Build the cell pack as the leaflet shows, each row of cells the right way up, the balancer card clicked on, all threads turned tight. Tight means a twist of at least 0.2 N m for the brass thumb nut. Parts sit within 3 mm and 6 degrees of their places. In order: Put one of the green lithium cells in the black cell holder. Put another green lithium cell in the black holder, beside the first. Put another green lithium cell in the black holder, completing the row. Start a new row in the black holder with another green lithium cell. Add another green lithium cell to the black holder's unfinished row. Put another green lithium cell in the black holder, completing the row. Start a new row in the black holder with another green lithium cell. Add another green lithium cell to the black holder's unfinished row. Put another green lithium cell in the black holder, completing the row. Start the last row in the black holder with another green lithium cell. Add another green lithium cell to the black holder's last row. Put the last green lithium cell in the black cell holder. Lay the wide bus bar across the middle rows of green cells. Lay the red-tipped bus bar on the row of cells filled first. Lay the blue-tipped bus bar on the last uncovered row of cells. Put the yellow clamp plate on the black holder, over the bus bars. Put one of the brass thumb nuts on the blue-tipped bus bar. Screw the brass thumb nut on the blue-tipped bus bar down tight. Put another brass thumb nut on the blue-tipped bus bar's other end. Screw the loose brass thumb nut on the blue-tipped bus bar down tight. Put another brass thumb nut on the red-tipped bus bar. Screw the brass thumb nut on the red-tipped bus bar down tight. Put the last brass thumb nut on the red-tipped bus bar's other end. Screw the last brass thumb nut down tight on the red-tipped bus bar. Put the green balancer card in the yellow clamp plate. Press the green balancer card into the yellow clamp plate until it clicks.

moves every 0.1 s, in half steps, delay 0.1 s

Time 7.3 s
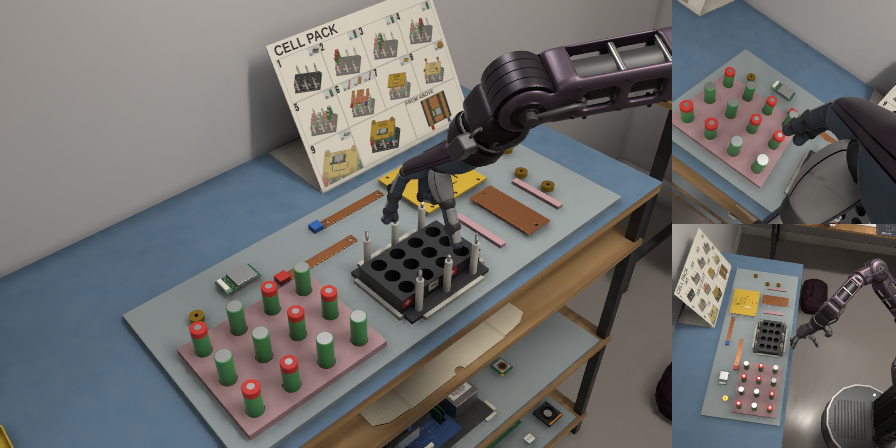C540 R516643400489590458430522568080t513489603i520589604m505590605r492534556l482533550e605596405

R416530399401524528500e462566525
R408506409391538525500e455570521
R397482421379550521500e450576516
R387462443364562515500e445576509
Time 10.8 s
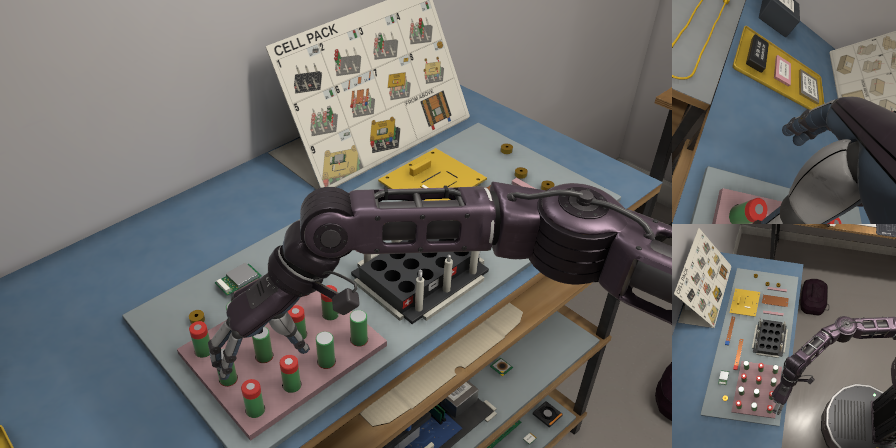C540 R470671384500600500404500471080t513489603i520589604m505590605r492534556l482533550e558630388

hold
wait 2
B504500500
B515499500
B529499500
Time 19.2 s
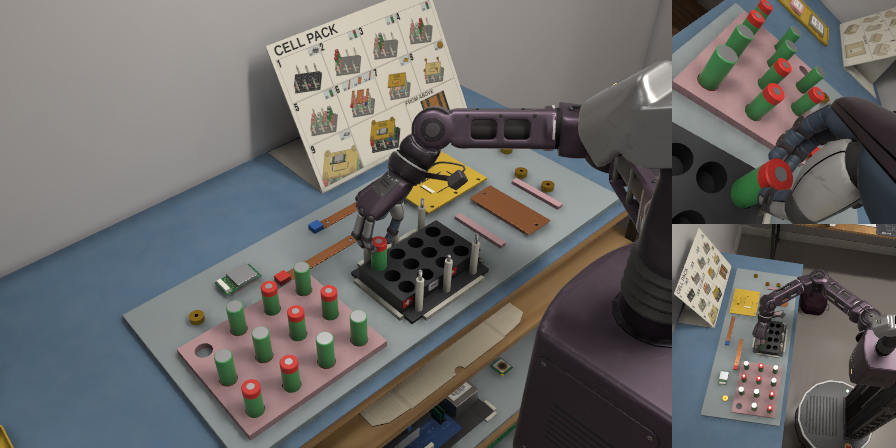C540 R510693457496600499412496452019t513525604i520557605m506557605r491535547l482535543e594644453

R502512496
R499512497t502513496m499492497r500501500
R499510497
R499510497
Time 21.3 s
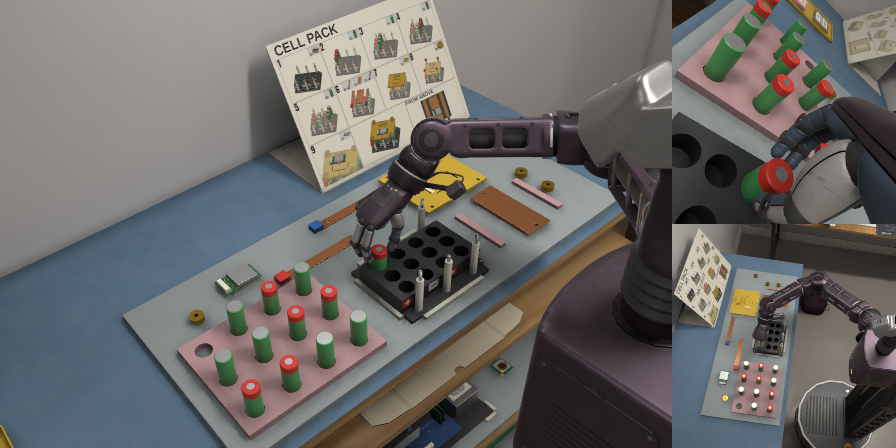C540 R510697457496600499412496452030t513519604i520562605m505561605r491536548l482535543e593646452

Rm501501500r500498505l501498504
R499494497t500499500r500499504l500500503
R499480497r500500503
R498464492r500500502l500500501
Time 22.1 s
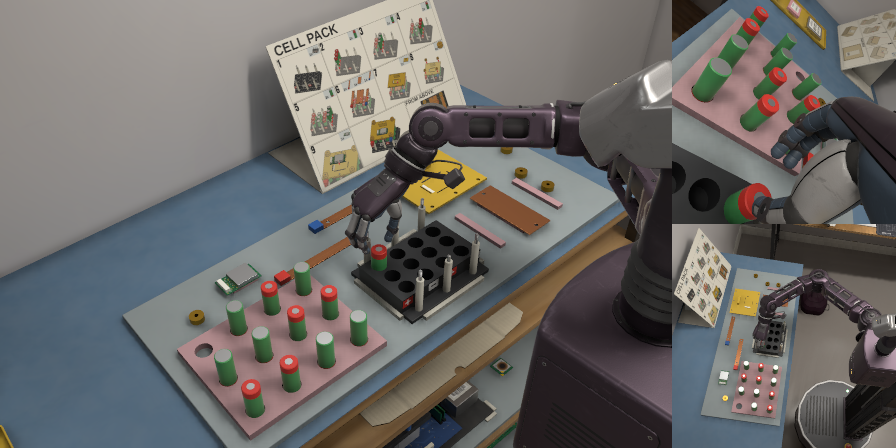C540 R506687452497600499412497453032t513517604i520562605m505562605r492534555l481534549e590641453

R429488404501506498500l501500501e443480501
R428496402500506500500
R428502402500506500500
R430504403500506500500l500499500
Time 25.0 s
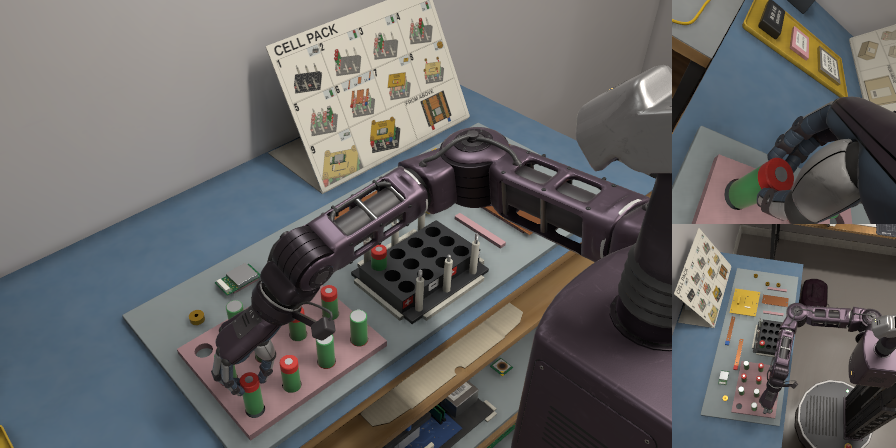C540 R463692394500600500407500464019t513524604i520556605m505556605r492534552l483533546e541641437

R532410533
R554420555r500500498l500500498e564450542
R571444575e587462550
R579464584r500500498l500501498
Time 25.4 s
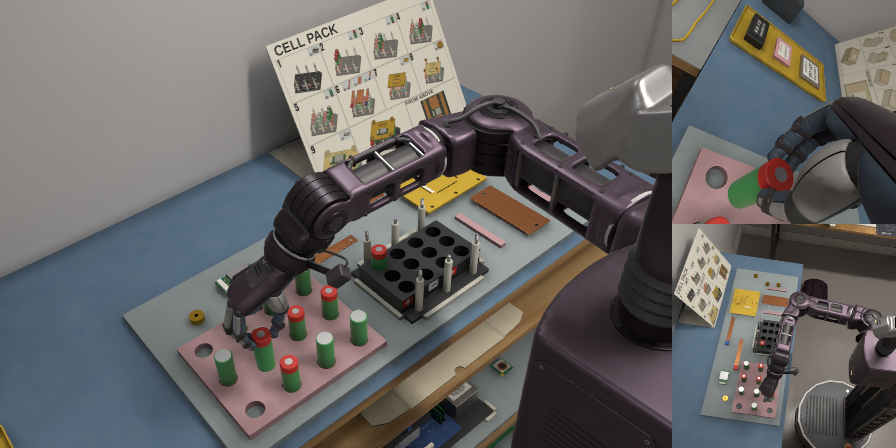C540 R471676403500600500407500464019t513524604i520556605m505556605r492534550l482533544e552631444

R582484588
R584492589
R584498589r500501499l500501499
R584500589
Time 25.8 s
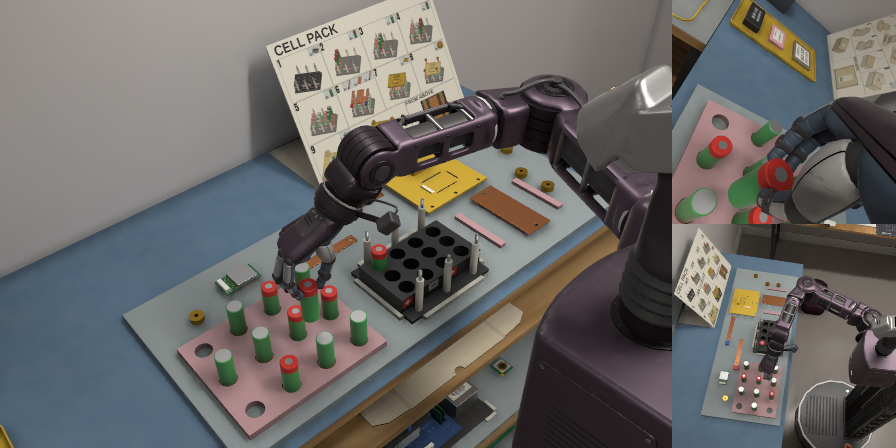C540 R486674419500600500407500464019t513524604i520556605m505556605r492534548l482534543e566632450

R582500588e600504513
R582506588
R580512587r499501499
R578524583
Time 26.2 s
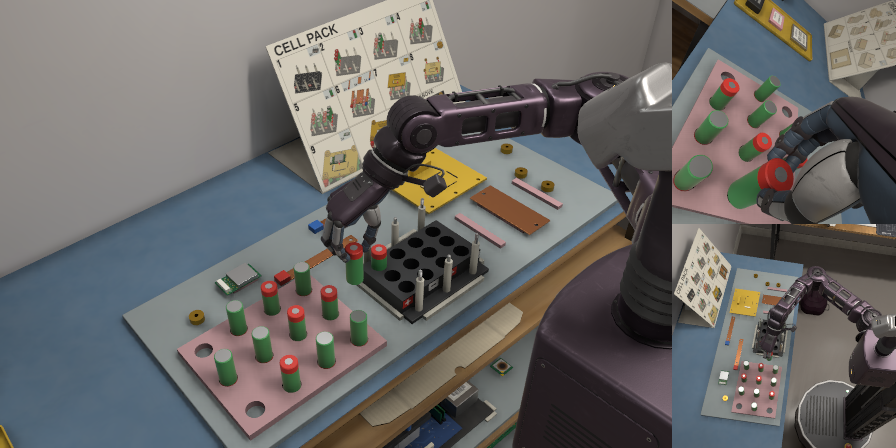C540 R504675439500600500407500464019t513524604i520556605m505556605r492535548l482535543e590634453

R565542572
R552556556
R530556532
R513544514
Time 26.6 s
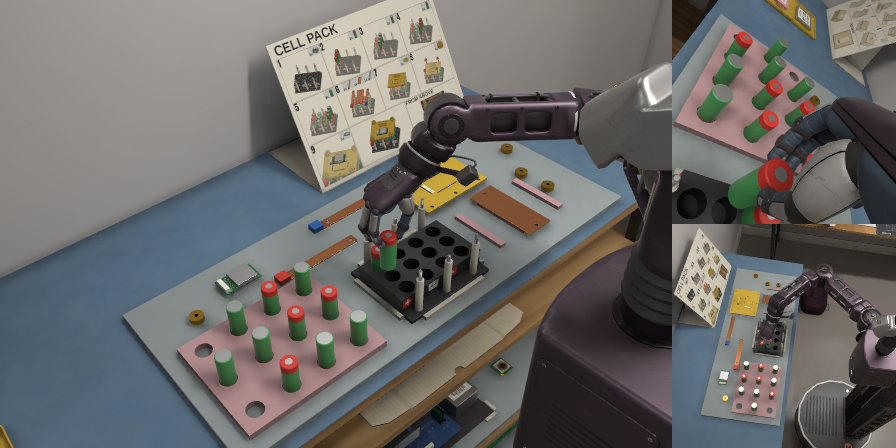C540 R514684450500600500407500464019t513524604i520556605m505556605r491536547l482535542e599638453

R504524502
R501510498
Re500492500
hold
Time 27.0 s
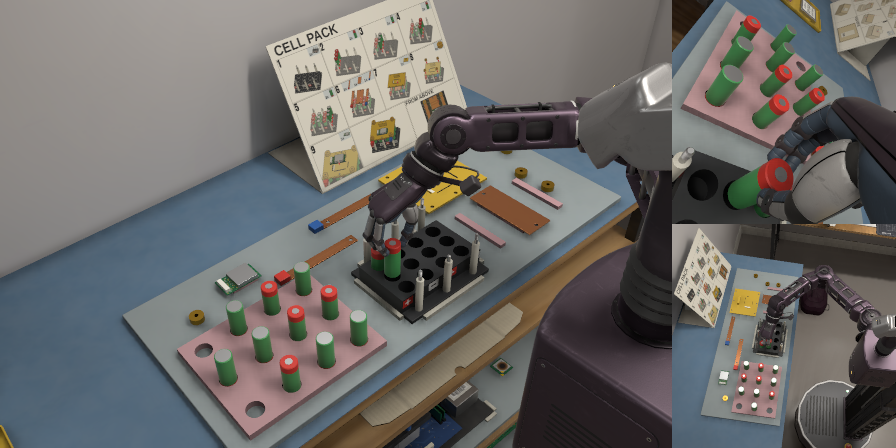C540 R515688451500600500407500464019t513524604i520556605m505556605r491536547l482535542e601641452

hold
hold
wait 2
R499496497
hold
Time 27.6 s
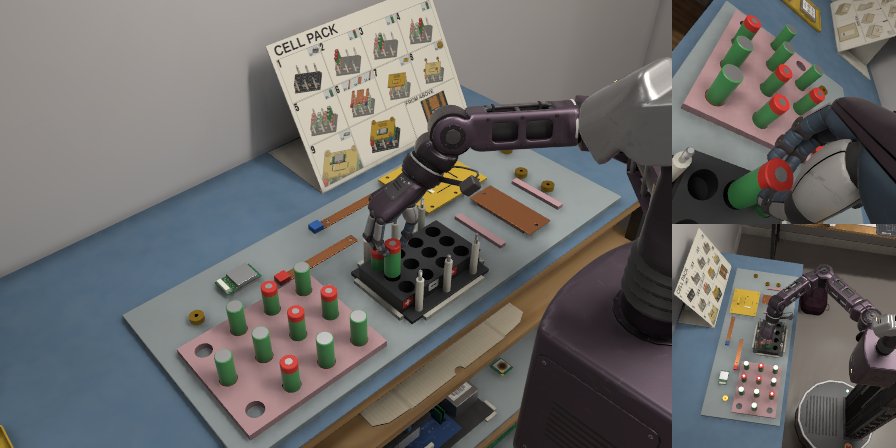C540 R515688451500600500407500464019t513524604i520556605m505556605r491536547l482535542e601640452

hold
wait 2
R499502497499502502500
R500506496
R502510496
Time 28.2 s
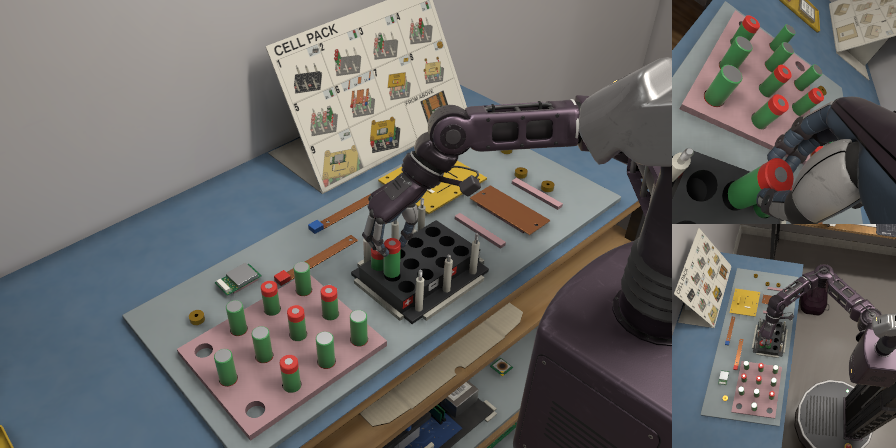C540 R515688451500600500406500465019t513524604i520556605m505556605r491536547l482535542e601640452

R501510498
R499512497
R499512497
R499512497
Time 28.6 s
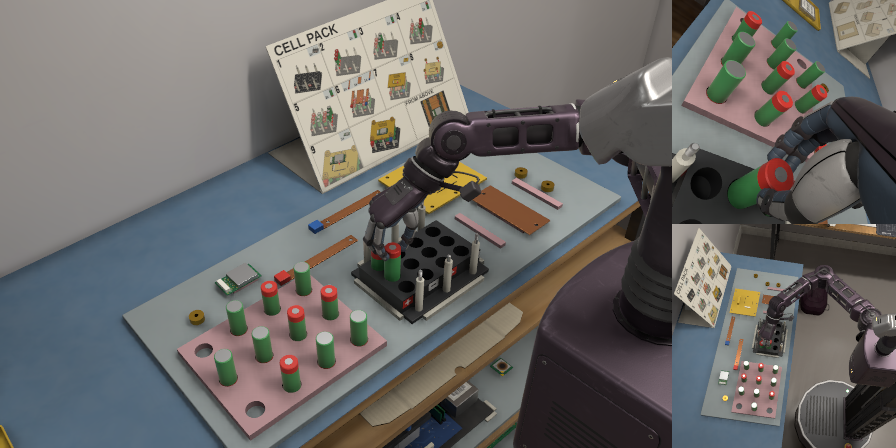C540 R515691451499600500406499465019t513524604i520556605m505556605r491536547l482535542e601641452

R499510497
R499510497
R499510497
R499512497
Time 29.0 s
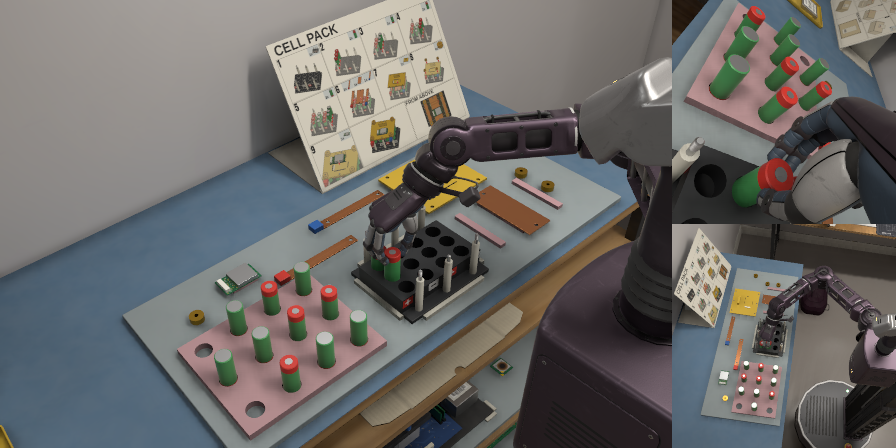C540 R515694451499600500406499465019t513524604i520556605m505556605r491536547l482535542e601643452

R499512497
R499512497
R499512497
R499510497
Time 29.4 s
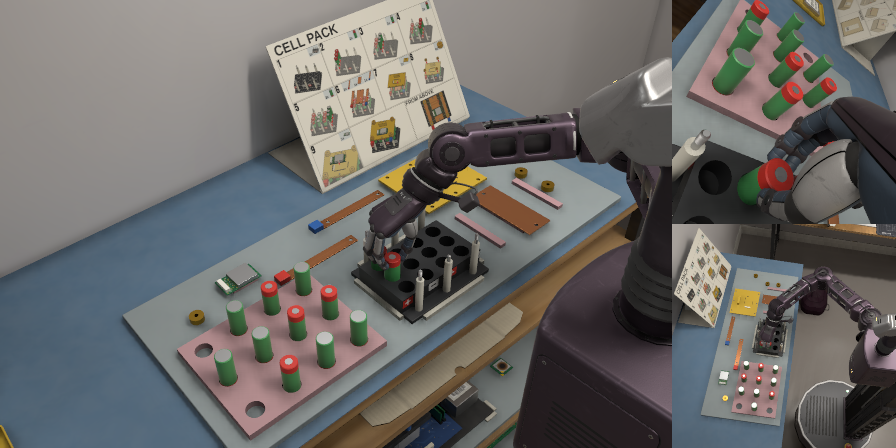C540 R515696451499600499406499465019t513524604i520556605m505556605r491536547l482535542e601644452

R501506498
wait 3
R499502497t501508498i499495499m500497499
Rt500501500i500499500m500499500
Rt500498500i500502500m500502500
Rt500496500i500504500m500504500
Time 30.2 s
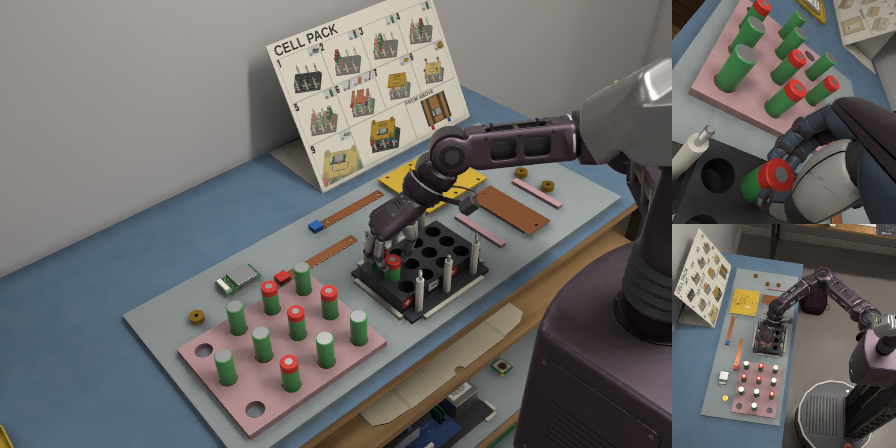C540 R515697451499600500406499465021t513523604i520556605m505556605r491536547l482535542e601644452

Rt500495500i500506500m500506500r500500501l500500501
Rt500495500m500505500r500500503l500499503
Rm500503500r500499503l500498505
Rr500498505l500499503
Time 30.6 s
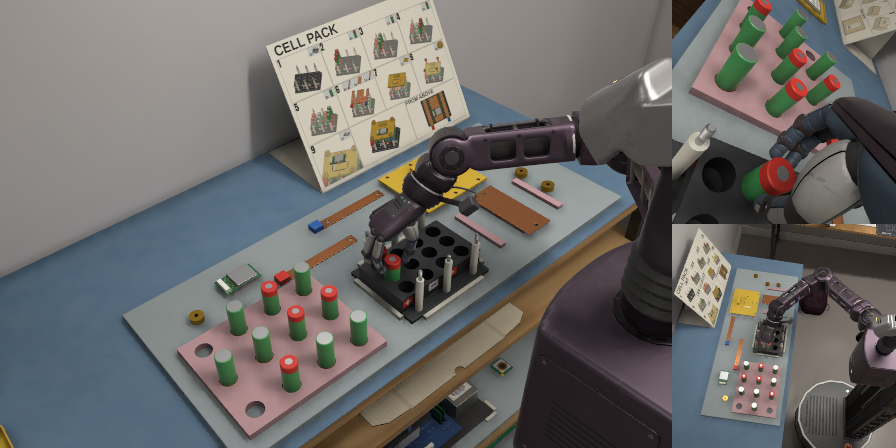C540 R515697451499600500406499465031t513518604i521562605m505562605r491535549l482534544e601644452

R499490497i499500500r500500503
R499476497r500501503l501499502
R494458490r500500502l501499503
R483446477r500500502
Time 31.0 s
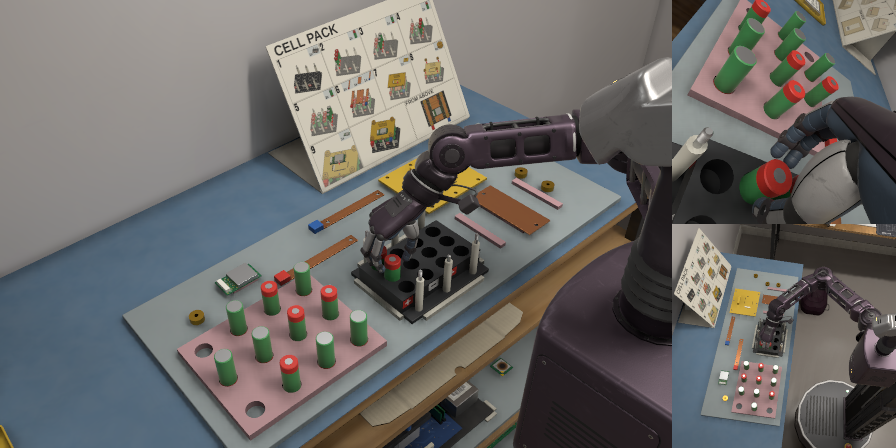C540 R515695451500600500406499465033t513517604i520562605m505562605r491535553l482533548e601643452

R465446456
R446456436r500500501l500500501e455478507
R434474421e437482507
R429488413r500499501e427490504
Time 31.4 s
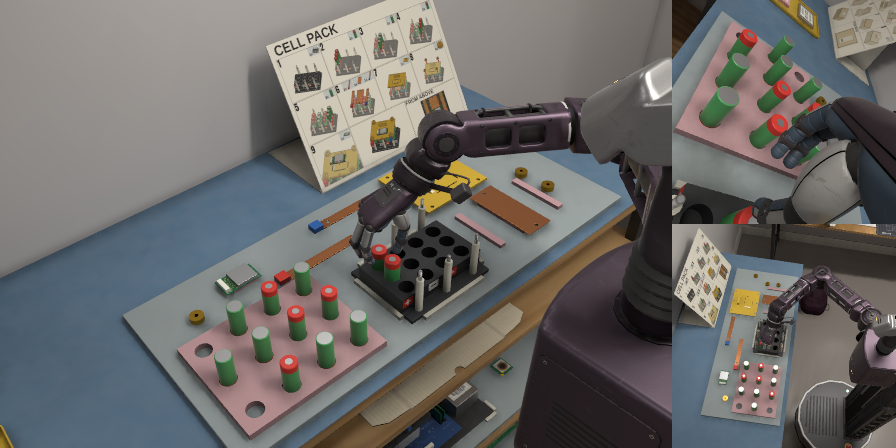C540 R507685442500600500406500465033t513516604i520562605m505562605r491535555l482533550e593639453

R428498411e420494500
R426504410e416500495
R428508411500498500500e410498490
R428510411
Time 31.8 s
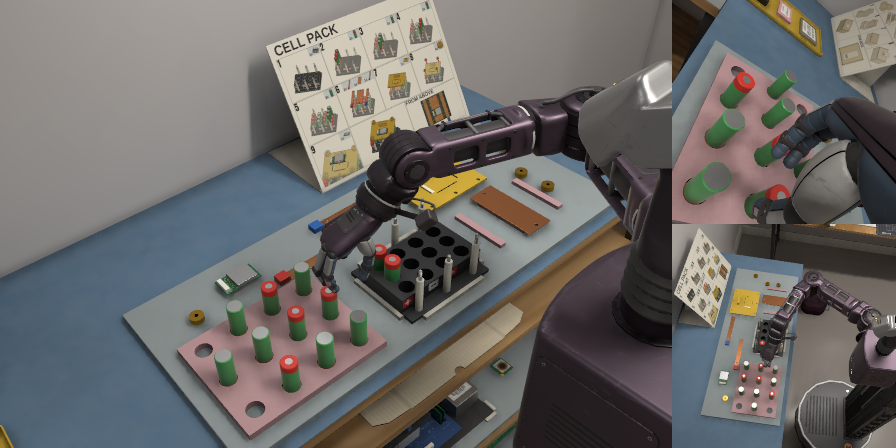C540 R493685425500600500406500465033t513516604i520562605m505562605r491534556l482532550e576638452

R431516414
R432524415
R441534425
R455542444
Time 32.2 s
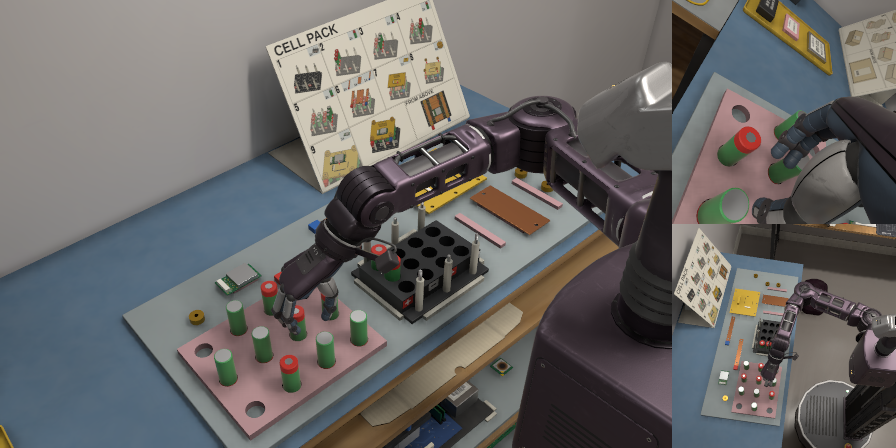C540 R480689409500600499407500464033t513516604i520562605m505562605r491534556l482532550e559641447

R473544465
R490542485
R498530495
hold
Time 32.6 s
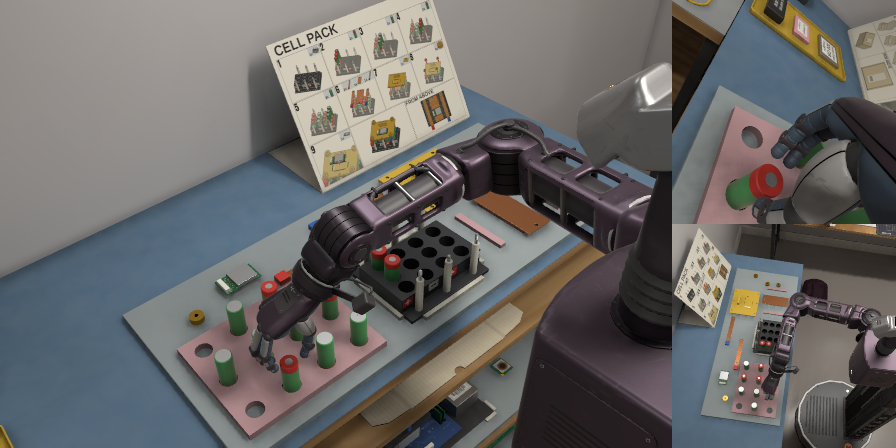C540 R475697403500600499407500464033t513516604i520562605m505562605r491534556l482532550e554646445

R499504497
hold
hold
Rt500504500i500495500m500496500
Rt500511500i500488500m500488500
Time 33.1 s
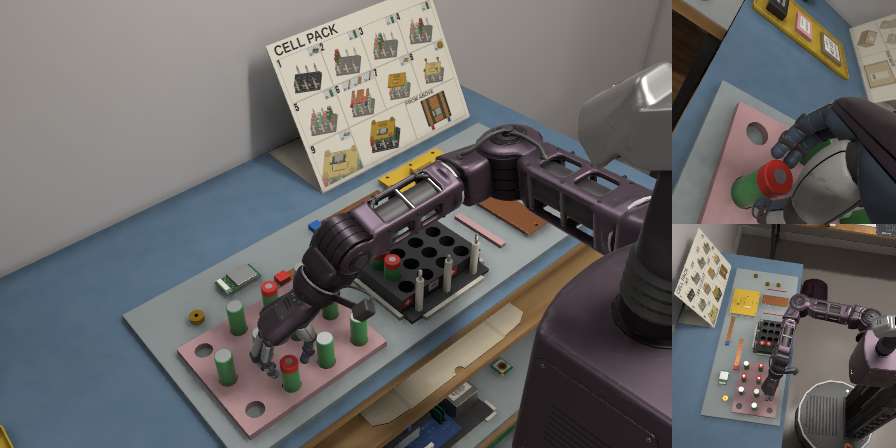C540 R475699403500600500407500464033t513517604i520562605m505562605r491534556l482532550e554647445

Rt500511500i500487500
Rt500510500i500494500
Rt500503499i500498499m500499499
R501500498t501509497i499496498m500498498r500500498l501501499
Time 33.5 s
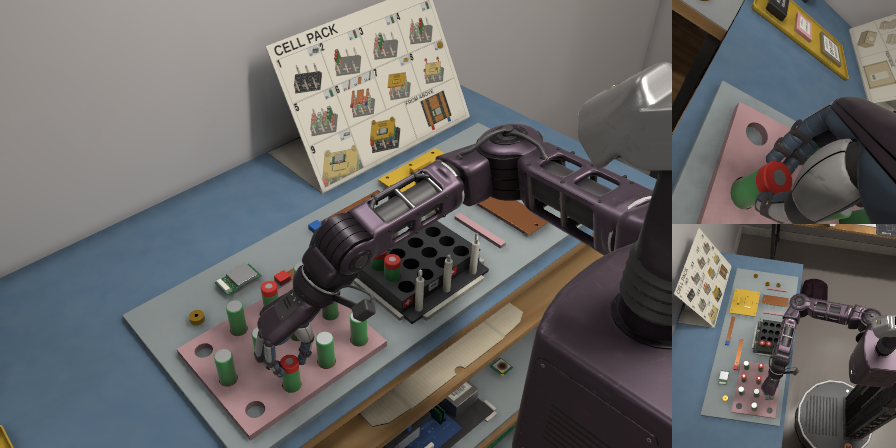C540 R475698403500600500407500464020t512521605i520555606m506555606r491534556l482532550e554647445

Rt502514495i499492497m499494497l501500498
Rt502515495r500500497
R499498497t502516495i499490497m499492497l501500498
R499482497t501515496r500500498l501500498
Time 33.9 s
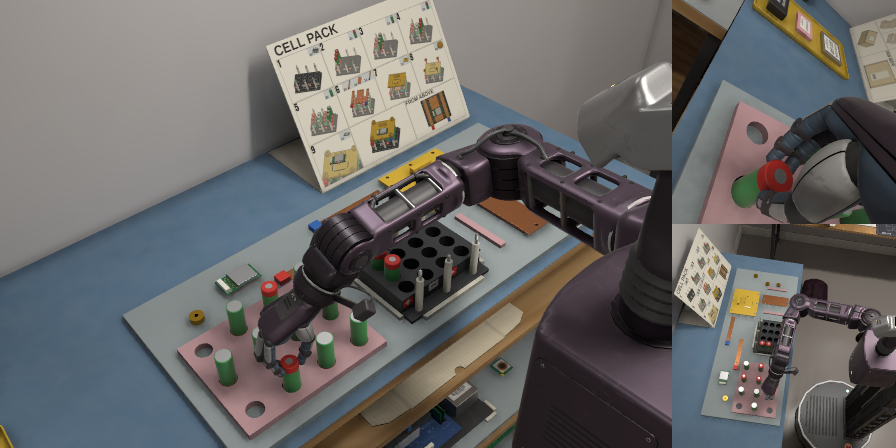C540 R475699403500600500407500464019t513523604i521554606m505554605r491534553l482533548e555647445

R501464498i498490497r500500498
R504436500r500500498l500500498e505458507
R509418505e512446511
R527408522m501494498r500500498l500500498e531440519
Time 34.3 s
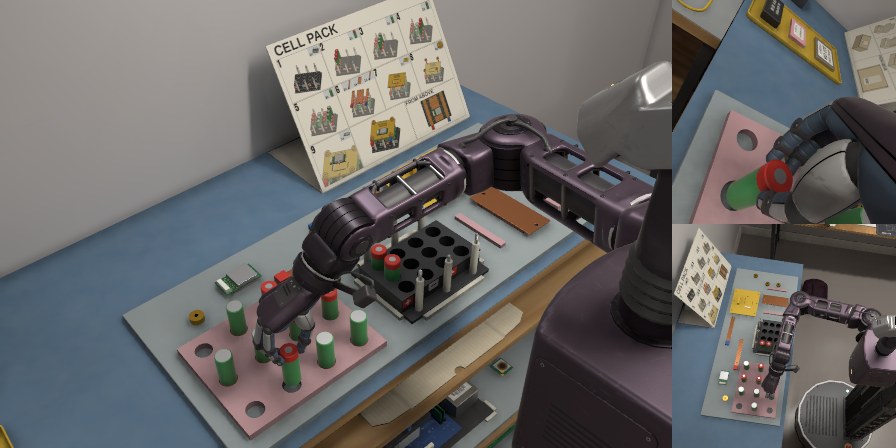C540 R476688404500600500407500464019t512523604i521554606m504554605r492534551l482533546e555640446

R546416541
R568432560
R580452571r500501498l500501499
R586472576
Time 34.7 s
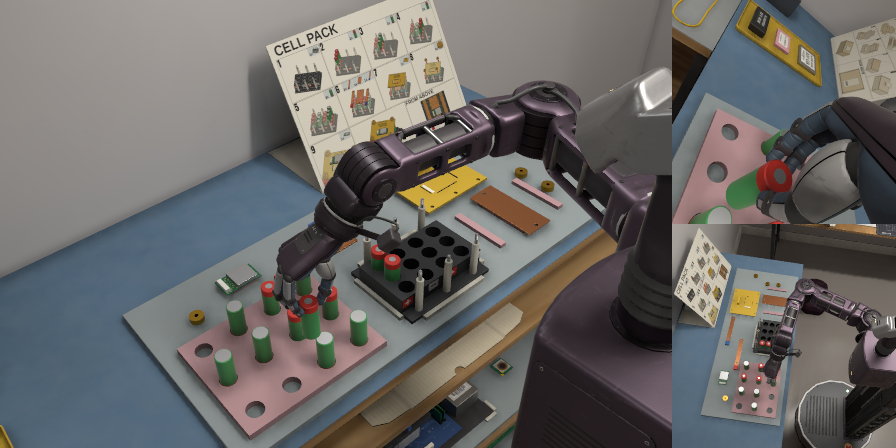C540 R487675415499600500407499465019t512522604i521554606m506554605r492534549l482533544e570633451

R588484577
R588494580e611500510
R588500577
R587512579
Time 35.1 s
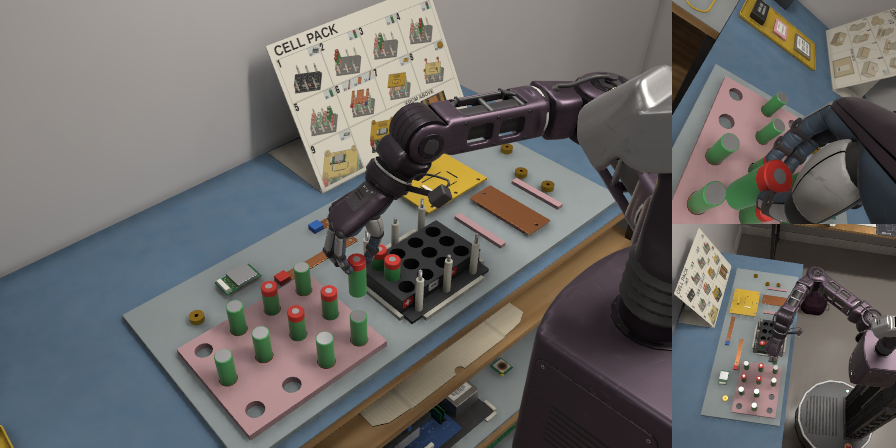C540 R502673428499600500407499464019t512522604i521554606m506554605r492534548l482534544e585633453

R583528573
R569548562t503516496r500501499l500501499
R550564546
R528562524
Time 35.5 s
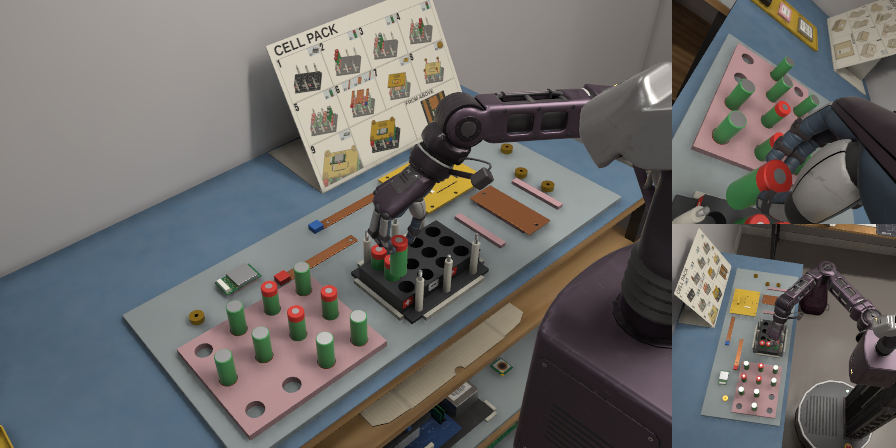C540 R518681443499600499407499464019t513523604i521554606m506554605r492535547l482535543e605638452

R513550509
R502528501
hold
hold
